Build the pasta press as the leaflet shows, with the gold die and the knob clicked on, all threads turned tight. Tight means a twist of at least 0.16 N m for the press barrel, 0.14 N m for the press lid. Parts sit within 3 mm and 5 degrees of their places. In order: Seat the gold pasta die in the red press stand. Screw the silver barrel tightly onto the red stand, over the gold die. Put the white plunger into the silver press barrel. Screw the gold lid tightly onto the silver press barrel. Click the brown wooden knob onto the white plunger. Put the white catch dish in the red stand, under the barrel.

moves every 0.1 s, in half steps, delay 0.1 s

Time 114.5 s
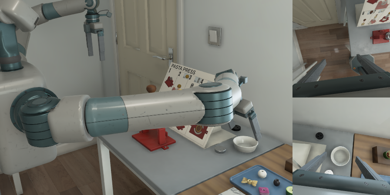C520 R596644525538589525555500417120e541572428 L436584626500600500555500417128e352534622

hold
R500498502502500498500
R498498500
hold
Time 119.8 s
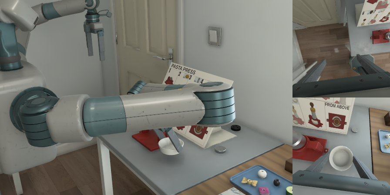C520 R518646510540588526555500417097e541570425 L436584626499600500555500417128e352534622

R388498558
R398496566
R410496568
R430498565e462500612
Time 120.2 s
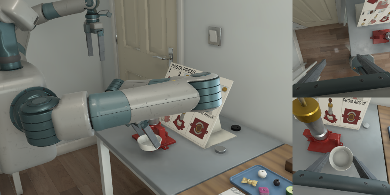C520 R500646518540588526555500417097e538571452 L436584626499600500555500417128e352534622

R449502559
R473506557
R490512559
R504516550
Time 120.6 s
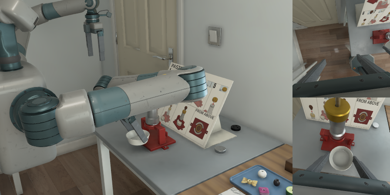C520 R488646531540588526555500417097e532572470 L435585626500600500555500417128e352534622

R511516541
R510510523
hold
hold
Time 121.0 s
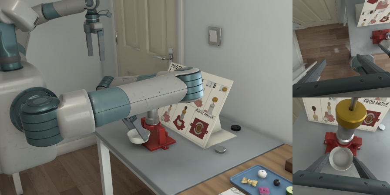C520 R489650540539588526555500417097e530574474 L436584626500600500555500417128e352534622

R499498496500502500500
hold
hold
R513502506
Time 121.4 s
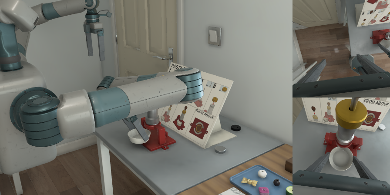C520 R489650540539588526555500416097e530574474 L435584626500600500555500417128e352534622

R527508514
R534510519
R531510517
R525508514
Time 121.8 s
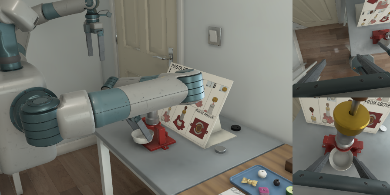C520 R493651543539588525555500416097e531575473 L435584626500600500555500417128e352534622

R516508509
R509504505
hold
hold
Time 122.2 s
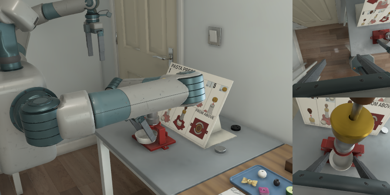C520 R497653545539588526555500416097e531576472 L435584626500600500555500417128e352534622

hold
R500498498500500500515
hold
hold
hold
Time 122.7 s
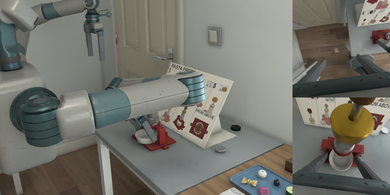C520 R497653545539588525555500416112e531576472 L436584626500600500555500417128e352534622

R493498493
R479498485
R465498475
R454498469
R454496469
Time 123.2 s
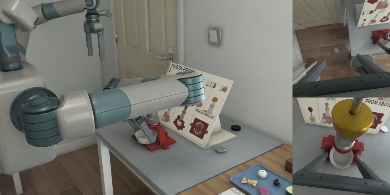C520 R494653543539588526555500416112e531576472 L436584626500600500555500417128e352534622

R463496474
R477498482
hold
R495500495
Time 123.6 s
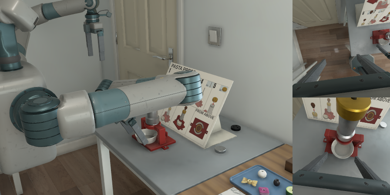C520 R487653539540588526555500416112e529577475 L435584626500600500555500417128e352534622

hold
R497498496500500500463
hold
R500498498
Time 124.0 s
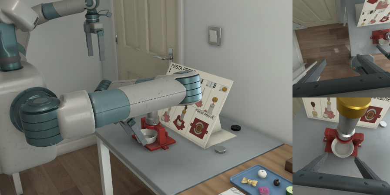C520 R487653538539588525555500416104e529577475 L436584626500600500555500417128e352534622

hold
R506498501
R515498508
R523498514
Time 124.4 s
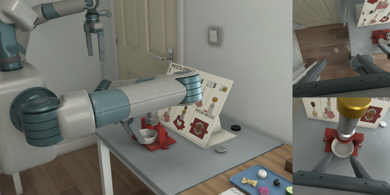C520 R487653539539588525555500416075e529577475 L435584626500600500555500417128e352534622

R527498516
R527498516
R527498514
R522498510
